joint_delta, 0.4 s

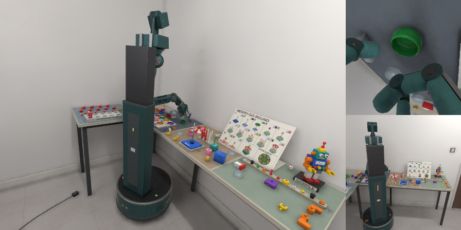R joints 58 -23 130 13 -57 -159, 293 -183 876, 46 8 -88, -31 95 -8, 50, tips 0 -40 146, -19 -11 99, -33 19 153. Torso joints 726. Base. Camera -1067 -842 1391, 82 47 -32, 52 -85 9

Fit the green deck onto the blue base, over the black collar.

R394541492561447426501t500500500i500500500m500500500 B500500500
